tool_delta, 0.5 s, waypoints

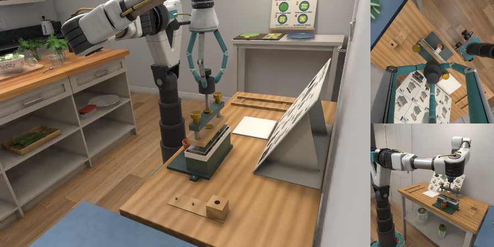R 42 259 792, 0 100 1, 24 -1 97, 43, tips 0 -26 198, 24 15 199, -25 15 199. Base. Camera 539, -3 44 89, 100 8 0

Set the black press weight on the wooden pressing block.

R500499542501499500485t500524493i464481486m537481485 B500501500
